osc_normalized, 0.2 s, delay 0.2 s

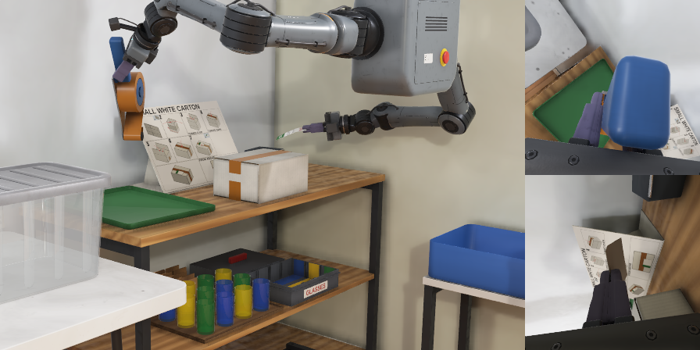R 569 -413 180, 90 41 -15, -11 -11 -99, 0. L 562 487 419, 75 -7 -66, 42 -73 55, 26. Base. Camera -984 1982 551, 58 -79 -19, -81 -59 1

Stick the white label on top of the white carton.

[-0.162, 0.349, 0.078, -0.060, 0.051, 0.408, 1.00, 0.000, 0.000, 0.000, 0.000, 0.000, 0.000, 0.99, 0.000, 0.000, 0.000]
